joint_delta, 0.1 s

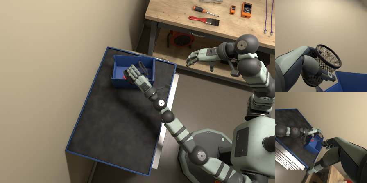R joints 161 -9 0 31 63 -95 -55, 475 -181 373, 0 0 -100, 100 0 0, 81, tips 13 -10 103, 18 89 104, 3 90 105, -11 90 102. L joints 98 -9 95 33 -3 9 -63, 740 -173 202, 58 -73 -37, -58 -5 -81, 79, tips 13 7 104, 17 -86 105, 3 -82 106, -11 -86 103. Torso joints 621. Camera 625 271 1087, 9 -36 -93, -96 -28 2

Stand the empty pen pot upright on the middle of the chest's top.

R500500500501501500499500 L501541566531583500588485t499475503i500509502m500514499r500504500
